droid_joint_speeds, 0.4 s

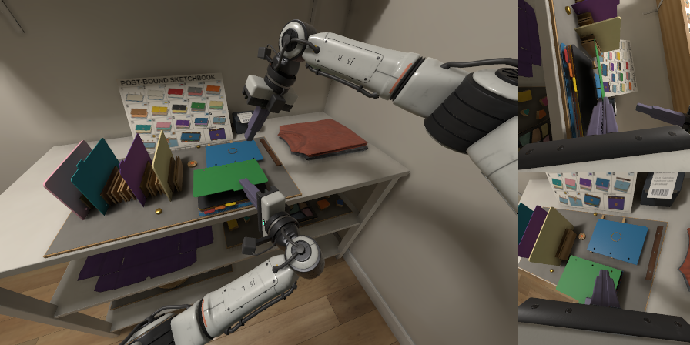R joints 102 15 -88 58 -73 75 -157, 626 -11 177, 20 40 -89, 37 -87 -31, 0. L joints 26 -10 -65 93 -65 -99 157, 516 9 80, 90 42 -13, 13 3 99, 1. Torso joints 281. Base. Camera 154 -6 438, 75 -5 -66, -7 -100 0

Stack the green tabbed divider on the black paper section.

[0.00, 0.00, 0.00, 0.00, 0.00, 0.00, 0.00, 1.00, -0.01, 0.01, 0.00, 0.00, 0.02, 0.02, 0.00, 1.00, 0.000, 0.000, 0.000, 0.000]
